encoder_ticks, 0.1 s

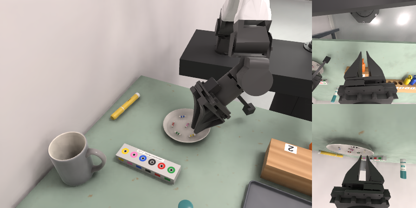R joints 14 18 129 8 136 55, 428 -310 31, 46 -62 -63, 80 60 -2, 14. L joints 51 31 80 68 90 52, 272 -19 110, 0 -1 -100, -1 100 -1, 14. Camera 862 -247 489, -70 -28 -66, -35 94 -3
2203,2247,3519,2136,3591,2675,14,2630,2399,2959,2826,3070,2637,14

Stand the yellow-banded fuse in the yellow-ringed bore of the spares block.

2203,2264,3535,2101,3591,2675,14,2630,2399,2959,2826,3070,2637,14
